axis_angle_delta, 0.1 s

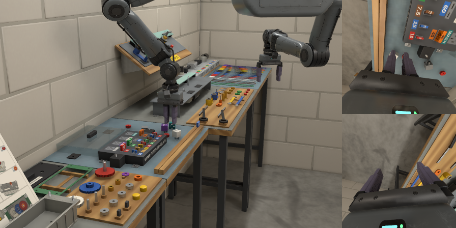R 504 -218 176, 0 0 -100, 0 100 0, 94. L 203 345 89, -1 0 -100, 52 86 -1, 22. Base. Camera -1393 677 610, 94 -20 -29, -21 -98 0

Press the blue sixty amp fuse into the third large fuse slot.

right position: 0.0 0.0 0.0; rotation: 0.68 0.72 0.16 0.1
left position: 3.6 -5.0 -0.7; rotation: 0.03 0.11 -0.99 0.4
base: 0.0 0.0 0.0
